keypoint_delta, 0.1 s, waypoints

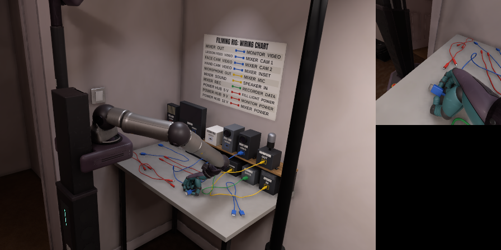R 46 861 1352, -24 91 -33, -81 0 59, 10, tips 17 26 106, 18 59 108, 6 43 74, -10 40 66, -21 39 59. Base. Camera 858, 2 34 94, 100 -5 0

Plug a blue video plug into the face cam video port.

R500501500497500502504500496t499498501i501493500m500500500r500501499l500500500 B500500500
